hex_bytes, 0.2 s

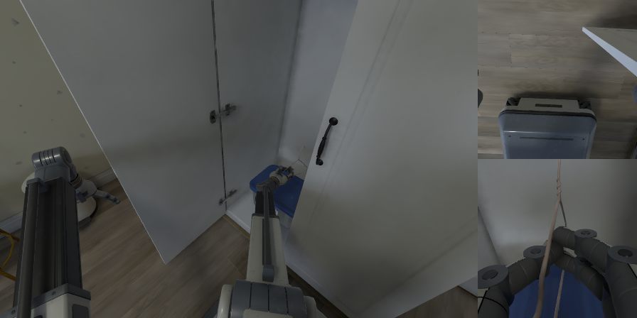R 274 788 823, 64 18 75, 76 1 -65, 0, tips 0 -4 145, 12 4 146, -12 4 146. L -500 610 418, 0 100 0, 68 0 73, 126, tips 0 75 145, 12 -74 147, -12 -74 147. Camera 1250, 0 65 76, 100 0 0

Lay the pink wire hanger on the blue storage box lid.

6F18037D781C6DF803FFF800800800800800800800800800800800800800800800000800800800800800800800800800
